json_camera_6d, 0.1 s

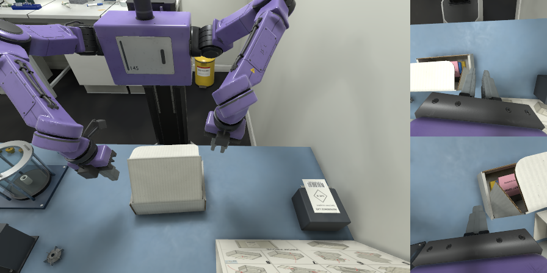R -270 113 586, 19 57 80, 98 -13 -14, 0. L 39 28 585, -10 53 84, 97 24 -3, 18. Base. Camera 655, 2 -68 -73
{"right": {"position": [-0.270, 0.113, 0.586], "rotation": [-0.026, -0.813, 0.582, 0.982, -0.130, -0.139], "gripper": 0.000}, "left": {"position": [0.039, 0.028, 0.585], "rotation": [0.215, -0.816, 0.537, 0.971, 0.237, -0.029], "gripper": 0.018}, "base": [0.000, 0.000, 0.000]}

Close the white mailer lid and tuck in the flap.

{"right": {"position": [-0.264, 0.173, 0.547], "rotation": [-0.056, -0.765, 0.641, 0.948, -0.243, -0.207], "gripper": 0.000}, "left": {"position": [0.017, 0.010, 0.554], "rotation": [0.549, -0.693, 0.468, 0.830, 0.519, -0.206], "gripper": 0.034}, "base": [0.000, 0.000, 0.000]}
